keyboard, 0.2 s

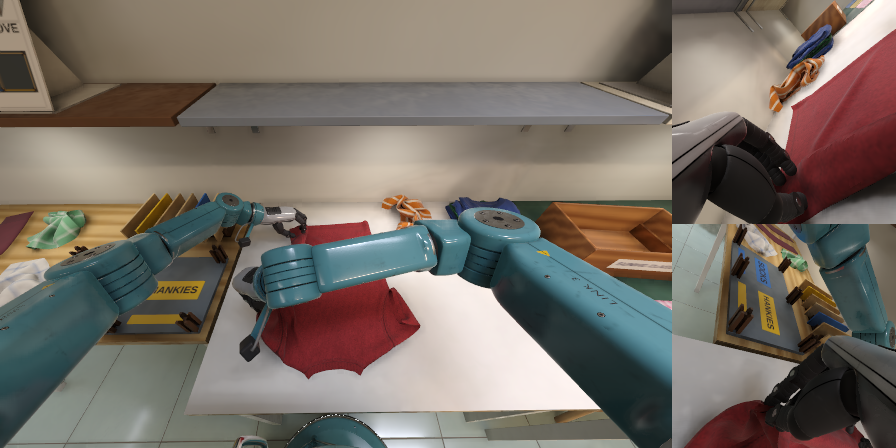R -149 441 198, 0 100 0, -81 0 58, 0, tips 15 41 124, 23 52 126, 5 40 122. L -126 535 484, 30 94 15, -85 34 -40, 19, tips 15 -31 124, 21 -65 125, 4 -65 125. Base. Head 0 46. Camera 1338, 0 72 70, 100 0 0

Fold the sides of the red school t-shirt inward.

R> a5 f3 e1 L> a8 s2 i1 e2 l1
